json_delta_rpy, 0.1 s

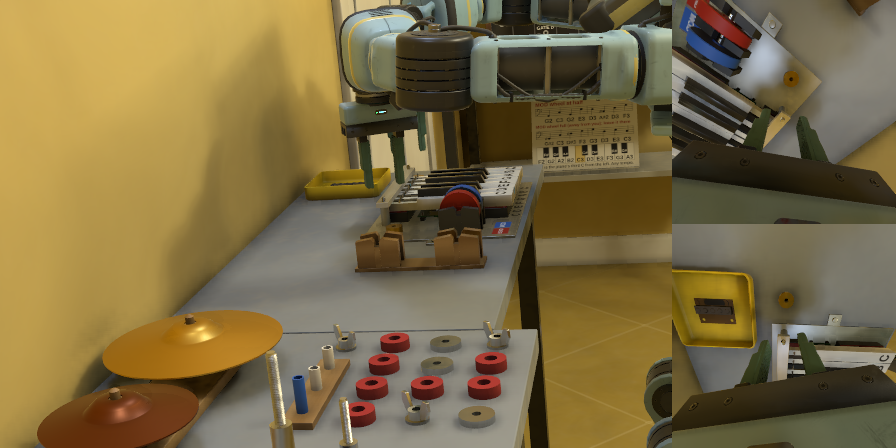R 543 -157 79, 1 0 -100, -96 -27 -1, 38. L 534 90 80, 1 0 -100, 91 42 1, 38. Base. Camera 146 1732 468, 27 -93 -26, -96 -25 -11

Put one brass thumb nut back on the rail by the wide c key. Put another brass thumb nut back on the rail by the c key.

{"right": {"position": {"x": 0.2, "y": -8.6, "z": -5.6}, "rotation": {"roll": -0.3, "pitch": -0.1, "yaw": 8.6}}, "left": {"position": {"x": -3.8, "y": 8.2, "z": -3.8}, "rotation": {"roll": 0.0, "pitch": 0.0, "yaw": 10.5}}}
